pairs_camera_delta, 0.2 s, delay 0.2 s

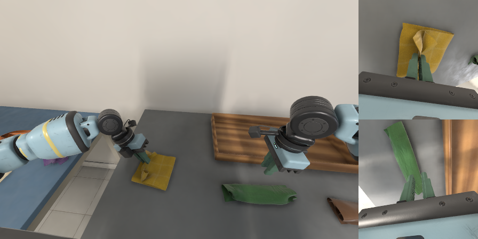R 276 151 423, -1 75 66, 11 -65 75, 16. L -133 162 537, 42 75 52, 88 -19 -43, 5. Base. Head 7 41. Camera 514, 0 -75 -66

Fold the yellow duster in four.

L: position x=-3 y=+4 z=+2 rotation rx=-2.2 ry=+7.3 rz=-7.7 grip=+1 | base forward=+0 left=+0 turn_left=+0.0
